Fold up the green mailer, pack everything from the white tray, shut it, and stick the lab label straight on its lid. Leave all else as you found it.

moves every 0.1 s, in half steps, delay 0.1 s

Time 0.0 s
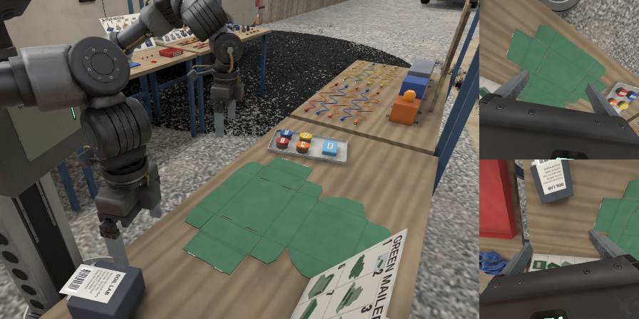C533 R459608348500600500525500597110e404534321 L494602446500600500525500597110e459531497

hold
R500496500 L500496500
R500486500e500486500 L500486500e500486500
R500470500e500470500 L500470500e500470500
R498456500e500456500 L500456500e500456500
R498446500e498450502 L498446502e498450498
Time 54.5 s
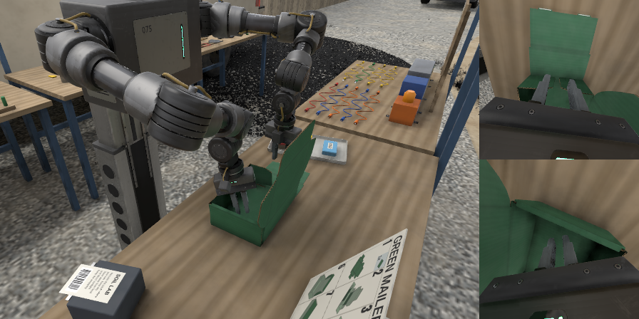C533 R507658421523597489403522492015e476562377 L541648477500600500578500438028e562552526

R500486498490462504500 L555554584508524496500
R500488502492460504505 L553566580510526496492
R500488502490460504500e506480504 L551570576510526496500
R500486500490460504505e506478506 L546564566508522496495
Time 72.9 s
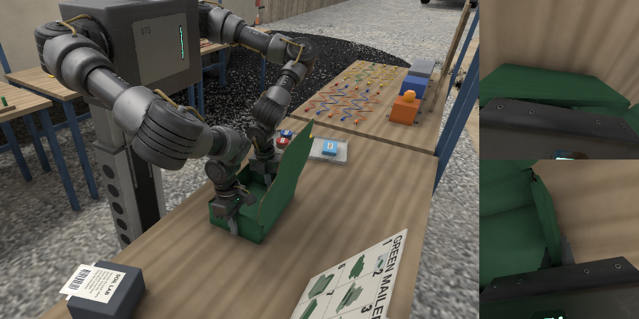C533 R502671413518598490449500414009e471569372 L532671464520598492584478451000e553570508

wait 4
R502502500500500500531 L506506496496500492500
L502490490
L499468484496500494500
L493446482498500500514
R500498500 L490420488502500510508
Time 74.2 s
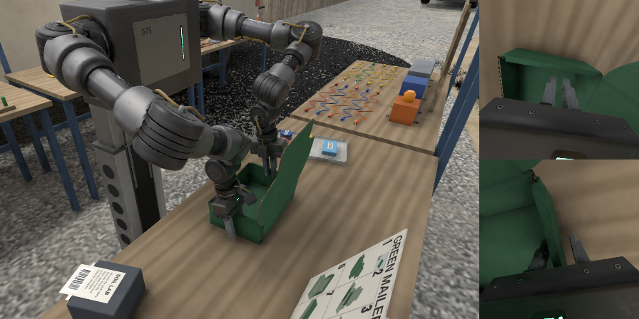C533 R502669413518598490449500414040e471568372 L531651461513599493586486450015e555555508

R498410496 L543462572507496514529
R496404492502506498500 L557486592504494510500
R492414488504514498500 L564494596504494508518e526488611
R485436479508526498500 L569498593504494506500e518490607
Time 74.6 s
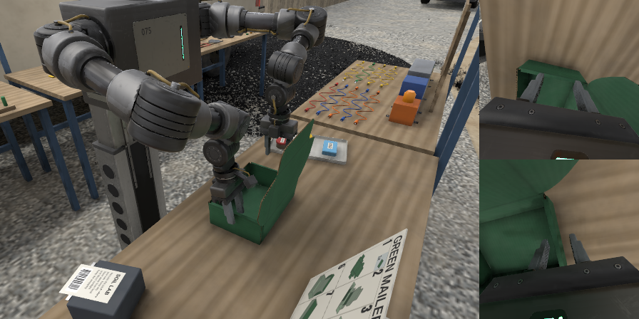C533 R502653412518598490448501415040e470556369 L537641473503600498587496452058e561548524

R479460469510534498500 L573498585502494504506e512488606
R475476461512540498500 L579500581502492502500
R475480463512540498500e457482462 L583500577502494502500
R477478465512540498500 L589502575502494500500
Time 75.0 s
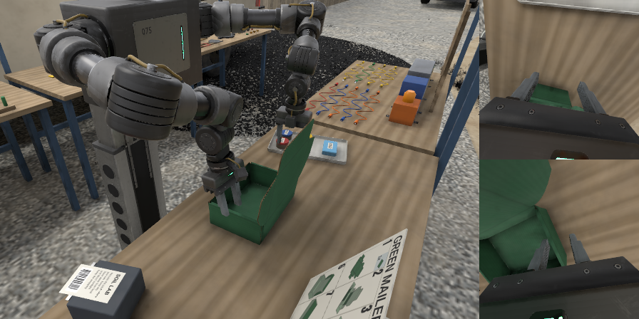C533 R498644407519598492432507427040e464550362 L552641490500600499590499455076e564546544

R477478467512540498500 L591502573500494500500
R479478465512540498500 L591504571500494500500
R479478463512540498500 L591502571500494500500
R481478463512540498500 L591502569500494498500e492496542
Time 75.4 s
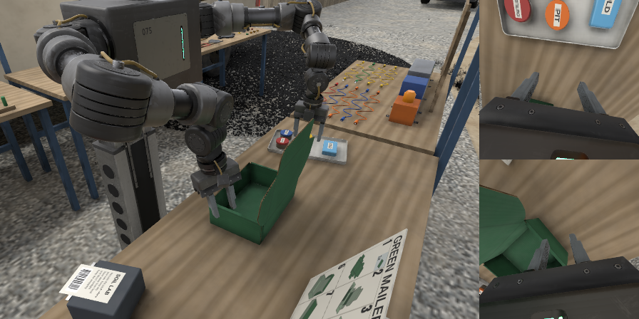C533 R494639400519598495415514449040e454546355 L569641505499600500591501459076e563546559

R481478465512540500500 L591502571500494498500e493492536
R485476465512540502500 L591506571500494498500
R489474464512540502500 L587514573500494500500
R491476466514540503500 L575534571500494500500
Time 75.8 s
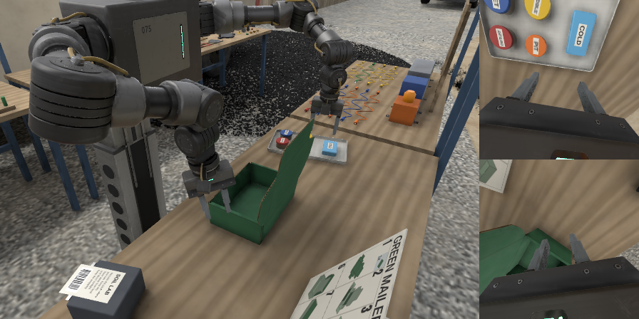C533 R490635393519598498405518475040e444543350 L587641518500600499593500463076e562545566

R495474466514540503496 L563548568
R497474466514538505500 L542554556502496498500
R499472466514538507500 L528548541
R501470468516538509500 L513528522
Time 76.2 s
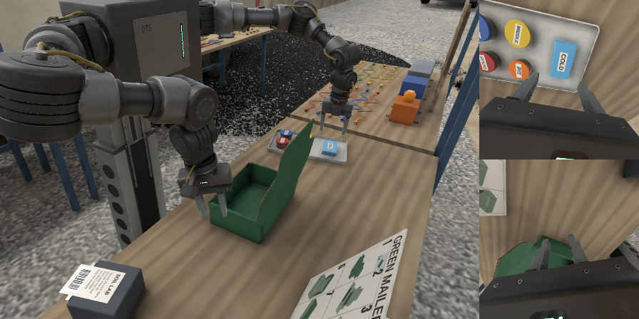C533 R489630386516599502401516503036e436541346 L599650531499600500594501465076e561550568

R501472468516538509494 L504512508
R503472468516538509500
R505472468516536509500
R505472470516536509500
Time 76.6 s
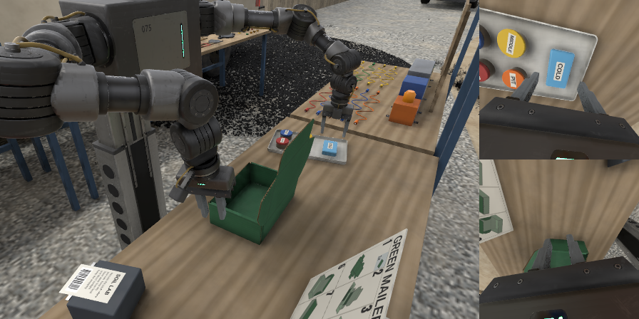C533 R489623379511599511406507532030e430538344 L601653534500600500594500466076e561552568

R505474472514534507500
R503482482508524506500
R502492492
hold
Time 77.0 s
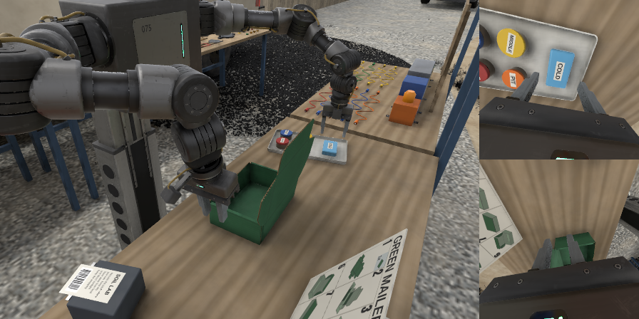C533 R490619375510598517413500550030e427537344 L601653534500600500594500466076e561552568

hold
L500520500500498500500
L498540498500496500500
L498558498500496500500
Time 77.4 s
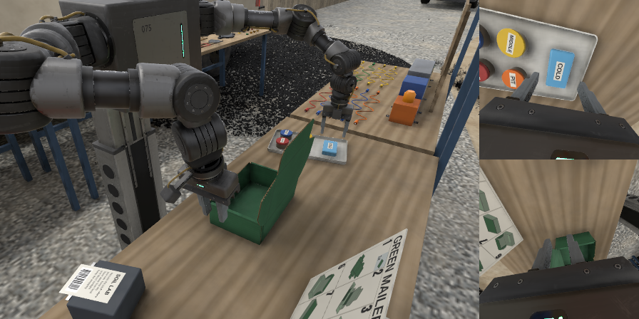C533 R490619375509598517414500550030e428537344 L601654534500600500594500466076e561553568

L500562498500496500500
L500556500
L498544500500498500485
L498528500
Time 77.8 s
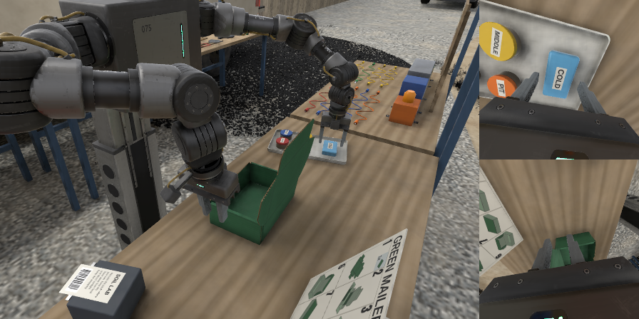C533 R490619375509598516414500550030e428537344 L601666533499600500595501469076e561561564

L498518498
L502512500
L500510500
L500508502
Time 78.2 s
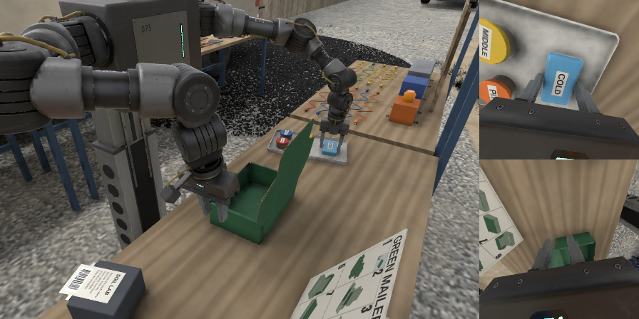C533 R490619375509598516414500550030e428537344 L601670533500600500595500469061e561564562

hold
L500500500
L500498500500500500485
hold
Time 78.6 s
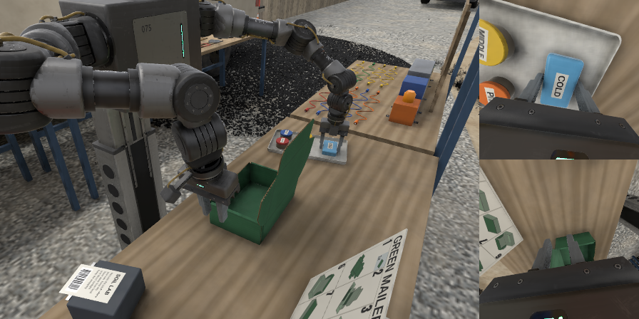C533 R490619375509598516414500550030e428537344 L601671533500600500595500469061e561564562

L500500500
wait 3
L500476500
L500450500
L500416500
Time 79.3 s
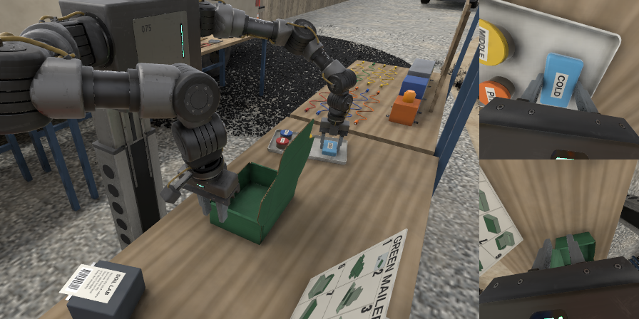C533 R490619375509598517414500550030e428537344 L601669533500600500595500469057e561562564

L496398498e499434532
L488388490500504500500e499428530
L473394477500508500500e499432526
L450422456500514500500e499450516
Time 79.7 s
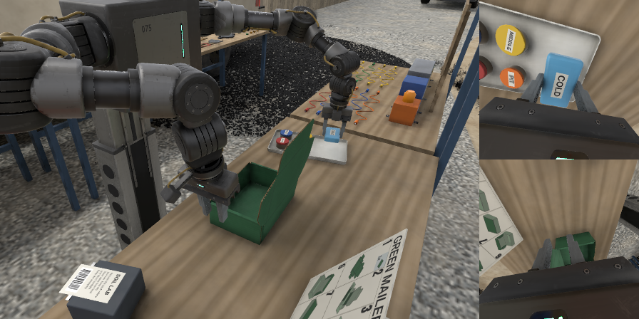C533 R490619375509598516414500550030e428537344 L600650532500600500595500468057e561549570

L428452439500518502500e500470500
L413478427500524502500e503484486
L409492423500526502500e507494474
L409500423500526502500e509500462
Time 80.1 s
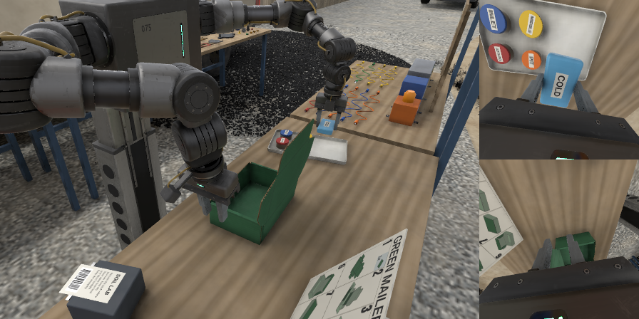C533 R490619375509598516414500550030e428537344 L588641522500600500591500458057e561545570

L409498419500524500500e510498450
L409500421500524500500
L407498421500524500500
L409498421498524502500
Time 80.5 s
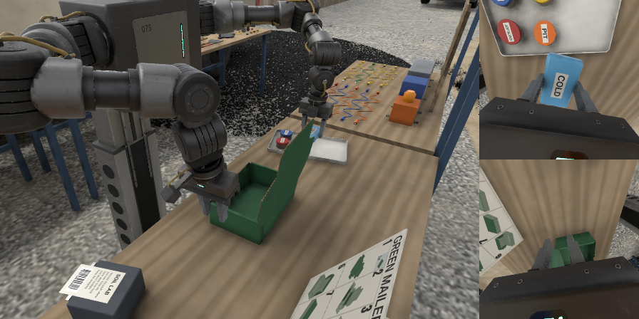C533 R490619375509598516414500550030e428537344 L570641507501600500582500443057e563545561

L411498419498526502500
L417500417500526502500
L423498409500526500500e498500394
L428500403500526500500e494498388
